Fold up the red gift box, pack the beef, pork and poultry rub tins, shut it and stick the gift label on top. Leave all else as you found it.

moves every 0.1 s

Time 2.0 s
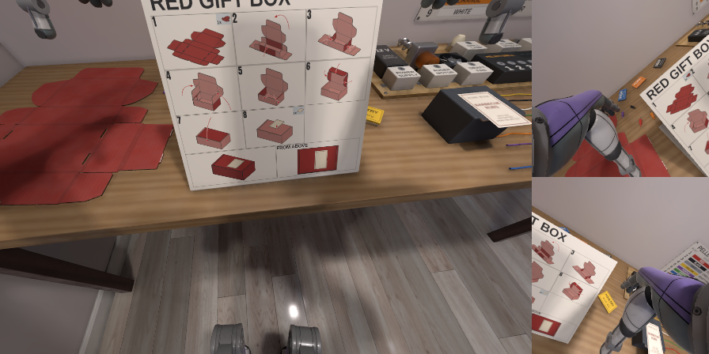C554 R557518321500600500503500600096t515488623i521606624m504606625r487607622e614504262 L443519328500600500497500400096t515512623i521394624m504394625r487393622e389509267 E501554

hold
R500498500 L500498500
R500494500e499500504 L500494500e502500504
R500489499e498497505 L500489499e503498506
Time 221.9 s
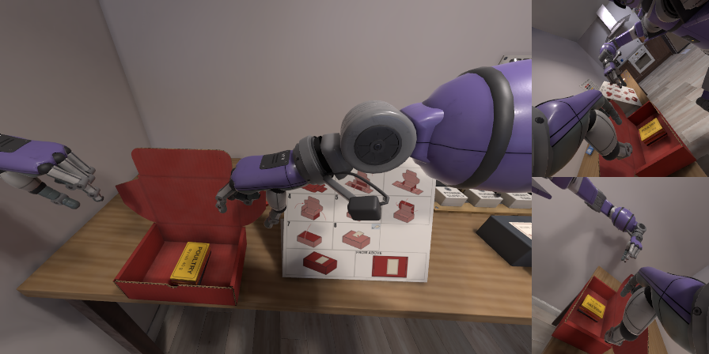C534 R493560312472595517405470511044t515506625i515585625m506543575r490540566e597511274 L420558319532594514405532504024t515480624i515426625m506457574r490459566e376533243 E506534

R503492525504489503500t500512500i500487500 L500499520504511498500
R501494523505488504500t500512500i500495500 L501499519504511498500
R500496521505488503500i500495500 L502499519504510498500
R499498520505488503500t501507499i501490499m501500498r500500499 L504499518504511497500
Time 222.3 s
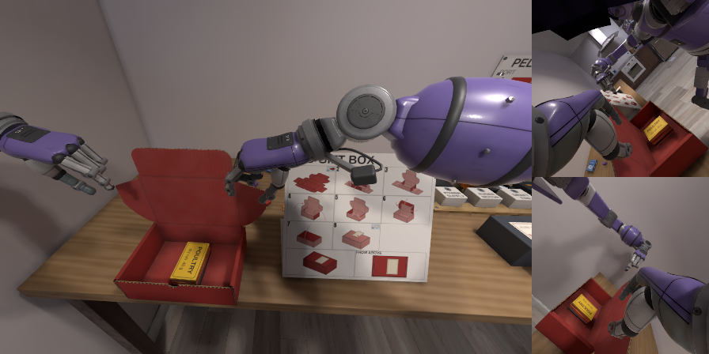C534 R493557322465592517406466492026t515518625i515576625m506543575r490540566e596524279 L421557327538591514408535520024t515480624i515426625m506457574r490459566e380533256 E506534

R498498519505489503500t500499500i500498500m501500500 L504499518504511497500
R498499519505489503500t500503500i500496500e486514511 L504499518504511497500
R498498519505489503500t500499500i500503500 L504498518504510498500
R498498519505488503500i500502500r500500501 L504498518504511498500
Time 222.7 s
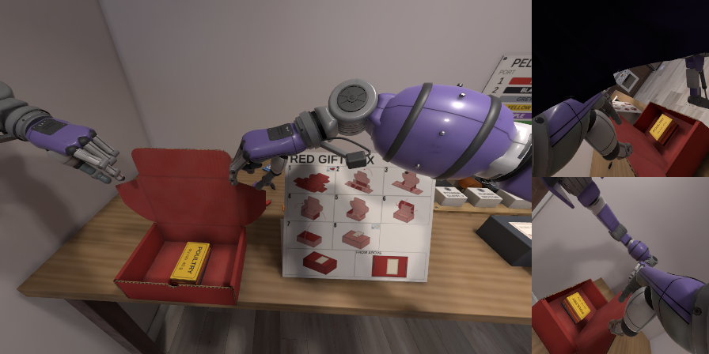C534 R492556330458589517411463474023t515520624i515572625m507543575r490540565e590531284 L422556334544589513415537537024t515480624i515426625m506457574r490459566e387533269 E506534

R498499519505489502500 L503498517504511497500
R499499519505489502500 L503498517504510497500
R499498518505490502500 L503499516504509498500
R499499511503493502500 L503500511503506499500
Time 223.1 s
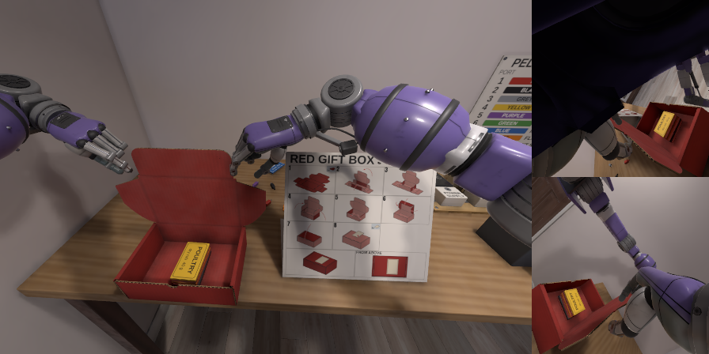C534 R491555337452586516418462458025t515519624i515574625m507543575r490540566e582535288 L424556341550586511423538551024t515480624i515426625m506457574r490459566e397533281 E506534

R499500504
hold
hold
hold
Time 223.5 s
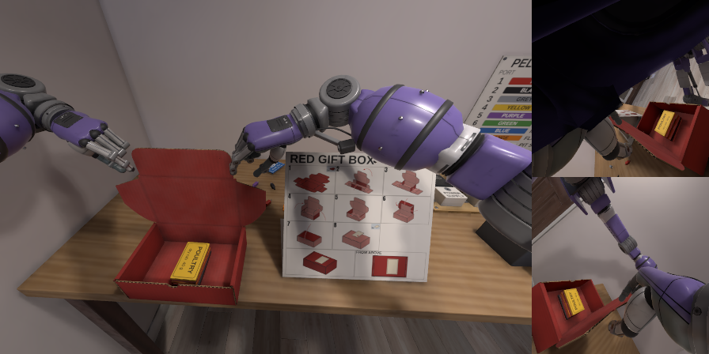C534 R491555338451586516418462457025t515519624i515574625m507543575r490540566e580536289 L424556341550586511423538552024t515480624i515426625m506457574r490459566e399532283 E506534

L500500500
hold
R501500500
hold
hold
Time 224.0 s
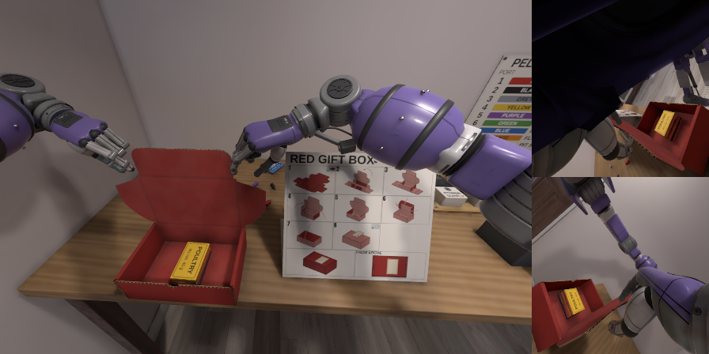C534 R492555338452586516418462457025t515519624i515574625m507543575r490540566e580536289 L424555341550586511423538552024t515480624i515426625m506457574r490459566e398532283 E506534

hold
hold
Re497510501
Re495518501
Re493522501
